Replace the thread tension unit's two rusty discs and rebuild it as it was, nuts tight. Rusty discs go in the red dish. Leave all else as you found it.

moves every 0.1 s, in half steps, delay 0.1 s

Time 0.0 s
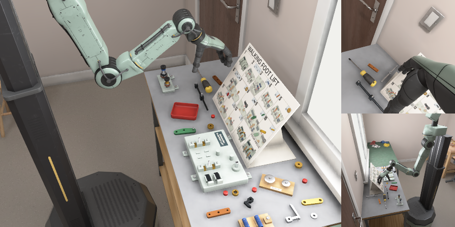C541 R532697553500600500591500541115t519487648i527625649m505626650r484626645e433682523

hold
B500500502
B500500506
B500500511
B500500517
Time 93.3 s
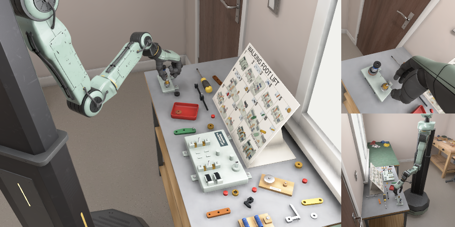C541 R492723572502600502580497559030t519531649i531580650m508581650r487549579e419683481

R540520453500474500500
R522538472500486500500
R507550492
R500546500
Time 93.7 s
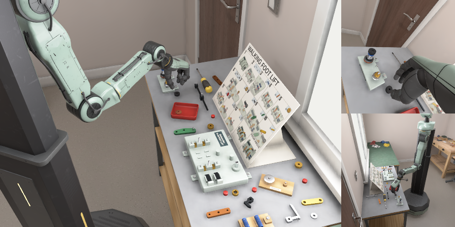C541 R497730565502600502572497569030t519531649i531581650m508581650r487549580e419684477

R498530499
R498514499
hold
R500500500
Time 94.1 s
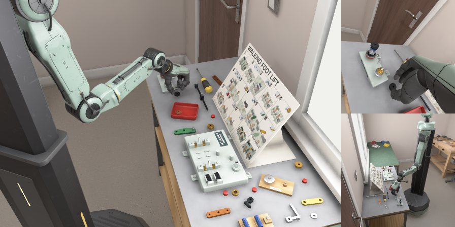C541 R497735565502600502572497569030t519531649i531581650m508581650r487549580e418684477

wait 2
R501512503
R500526504t500503500i500498500m500498500
R501528503t500504499i500497499
R500524500t500507499i499495499m500497499r500500497
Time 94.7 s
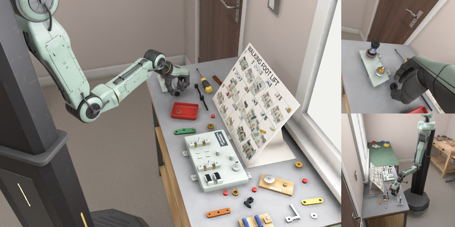C541 R497738566502600502573497569028t520532649i531580650m508580650r487549580e419684477

R500514500t500501500i500499500m500499500r500499500
Rt500502500i500498500m500498500r500500499
Rt500498500i500501500m500500501r500500502
Rt500499500i500498500m500499500
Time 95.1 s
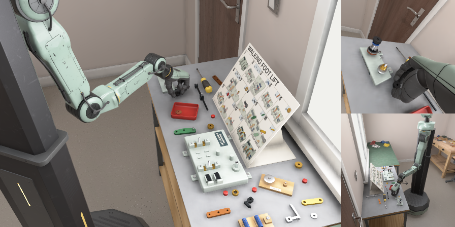C541 R497741566502600502573497569023t519536648i531577650m508578650r487548579e419684477

Rt500503501i500495500m500496500r500500501
Rt500503501i500496500m500494500
Rt500504500i500495500
Rt500502500i500499500m500499500
Rt500506498i500498499m500498498r500500499
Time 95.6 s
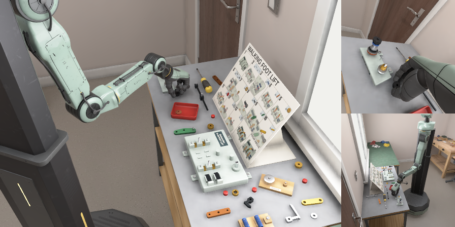C541 R497740566502600502573497569018t520536649i531573650m508575651r487548580e419684477

Rt501510498i499497499m500496498r500500496
Rt501509497
Ri499496499r500500496
Rm500495498r500500497
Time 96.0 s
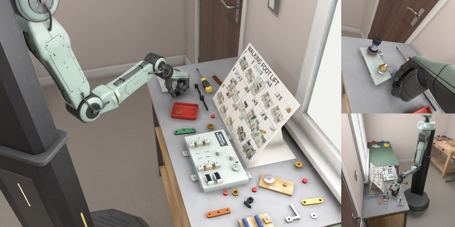C541 R497741566502600502573497569017t520538649i531573650m508575650r487548576e419684477

Rt500508498r500500497
Rr500500497
Rr500501497
R500496500
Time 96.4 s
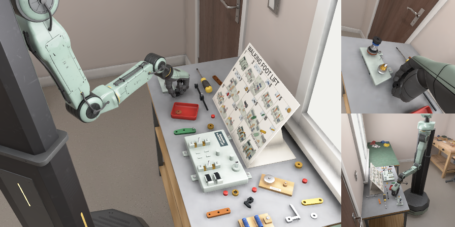C541 R497741566502600502573497569017t519538648i531573650m508575650r487549572e419684477

R500482500r500501497
R500462500
R500446500
R499438502498498499500r500501498
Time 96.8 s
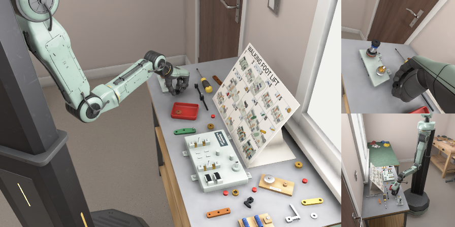C541 R497735566502600502573497569017t519537648i531572650m508575650r487550569e419684477

R496442505497492501500
R491450512499484502500
R485468522500466500500
R475486531500446500500
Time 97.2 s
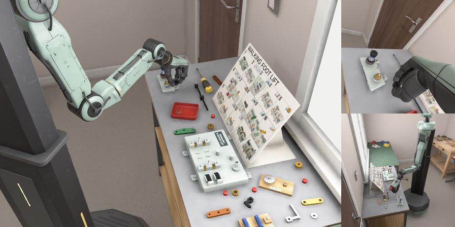C541 R496723568502600502566497575017t519537648i531572650m508575650r487551568e421683479

R471496536499436502500
R470498538499434502500
R474500533502438501500
R479500526502446501500
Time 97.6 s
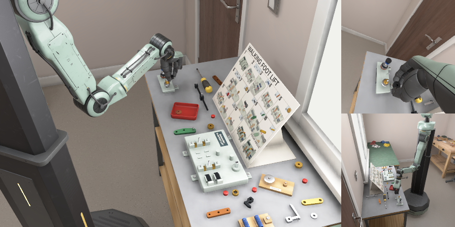C541 R489722575501600502524498597017t519537648i531572650m508575650r487551568e427681485

R484506519499466502500
R488512515499484502500
R493512508
hold
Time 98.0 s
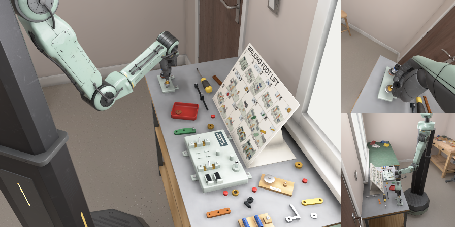C541 R486724579500600502502498600017t519537648i531572650m508575650r487551568e430680488

hold
hold
hold
R500502500
R498506499
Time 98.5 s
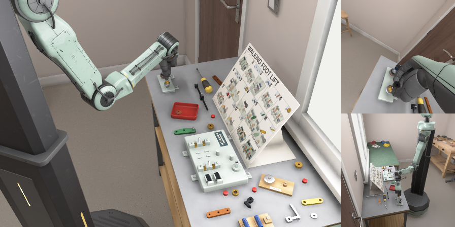C541 R486724579500600502502498600017t519537648i531572650m508575650r487551568e430680488

R498508499
R500508500
R500508500
R500508500
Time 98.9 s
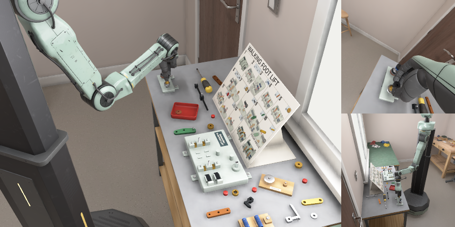C541 R486726579500600502502498600017t519537648i531572650m508575650r487551568e430680487

Rt502508499r499501500
hold
hold
hold
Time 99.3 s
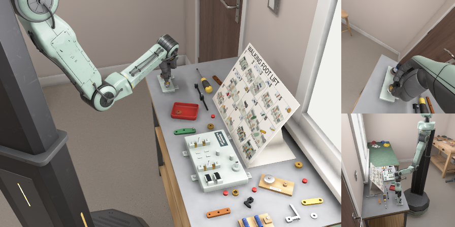C541 R486726579500600502502498600017t520537649i531572650m508574650r486552567e430680487

R500502500t500510497i499495498m499495498
R500506500t500512496m499494497
R500506500
R500504500502502501500t501510497m500495498
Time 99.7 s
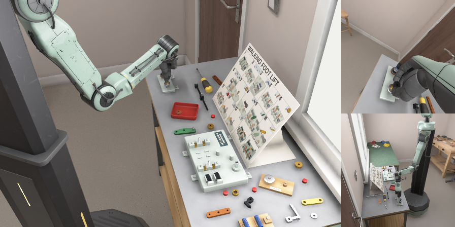C541 R486727579500600502502498600016t520538649i530572650m508574649r486552568e430680487

R500500500502510501500
R500498500500520500500
R499498502500538500500
R499498502500554500500
